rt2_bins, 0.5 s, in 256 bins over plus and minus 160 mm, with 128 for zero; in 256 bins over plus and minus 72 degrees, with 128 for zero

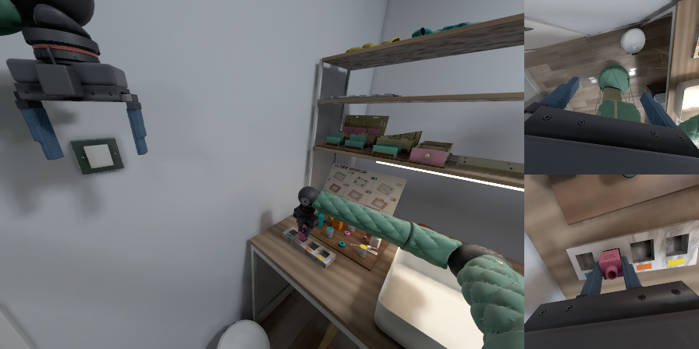R 755 -407 72, 13 -5 -99, -92 -39 -10, 33. L 498 153 563, 0 0 -100, 0 -100 0, 110. Base. Camera 150 -27 626, 90 -26 -35, -27 -96 0

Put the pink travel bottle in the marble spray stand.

0 125 129 124 128 128 128 193 128 128 128 128 128 128 0 128 128 128
